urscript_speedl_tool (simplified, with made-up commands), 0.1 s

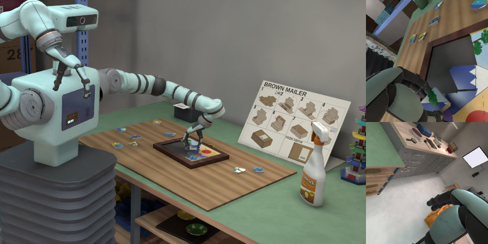R -267 338 1215, 0 100 0, 90 0 -44, 81, tips 13 -10 103, 18 89 104, 3 90 105. L 86 806 2066, 7 100 -1, 99 -7 -12, 31, tips 13 -18 104, 18 -62 105, 4 -61 105. Base. Camera 874, 2 32 95, 100 -5 0

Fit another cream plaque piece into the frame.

right: speedl(in_tool([0.000, 0.000, 0.000, 0.00, 0.00, 0.00]), a=5)
right: rq_move(0)
right: set_thumb([0.000, 0.000, 0.000])
right: set_index([0.000, 0.000, 0.000])
right: set_middle([0.000, 0.000, 0.000])
left: speedl(in_tool([0.083, -0.051, -0.002, -0.13, -0.07, 0.69]), a=5)
left: rq_move(204)
left: set_thumb([0.000, 0.000, 0.000])
left: set_index([0.000, 0.000, 0.000])
left: set_middle([0.000, 0.000, 0.000])
set_base([0.000, 0.000, 0.00])
